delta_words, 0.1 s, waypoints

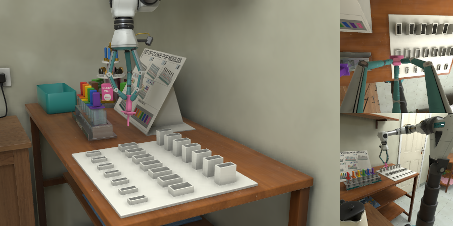R -130 253 1197, 3 99 -13, -8 -12 -99, 17, tips 0 -18 199, 17 10 199, -5 3 196. Base. Camera 419, 0 25 97, 100 0 0

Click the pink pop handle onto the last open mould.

R left 47 up 18 away 50 tipaway 4 ccw 38 tipleft 5 close 15t500510497i489486495m502498499 B500500500
